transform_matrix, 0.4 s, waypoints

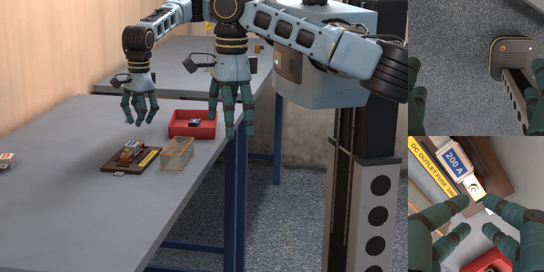R 442 -235 953, 0 0 -100, 51 -86 1, 12, tips 18 -14 131, 19 15 131, -19 14 131, -19 -14 131. L 357 360 1107, 0 0 -100, 0 -100 0, 112, tips 19 66 131, 19 -66 131, -19 -66 131, -19 66 131. Base. Camera 701 1546 1466, -23 -93 -30, -97 24 0
right matrix: 0.862 0.507 0.005 0.442 0.507 -0.862 -0.005 -0.235 0.002 0.007 -1.000 0.953; gripper: 0.012; thumb: 0.018 -0.014 0.131; index: 0.019 0.015 0.131; middle: -0.019 0.014 0.131; ring: -0.019 -0.014 0.131
left matrix: 1.000 0.000 0.003 0.357 0.000 -1.000 0.000 0.360 0.003 0.000 -1.000 1.107; gripper: 0.112; thumb: 0.019 0.066 0.131; index: 0.019 -0.066 0.131; middle: -0.019 -0.066 0.131; ring: -0.019 0.066 0.131
base: 0.000 0.000 0.000

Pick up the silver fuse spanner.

right matrix: 0.862 0.507 -0.002 0.447 0.507 -0.862 -0.004 -0.236 -0.004 0.002 -1.000 0.951; gripper: 0.013
left matrix: 1.000 0.000 -0.004 0.363 0.000 -1.000 0.001 0.359 -0.004 -0.001 -1.000 1.105
base: 0.016 -0.001 0.000
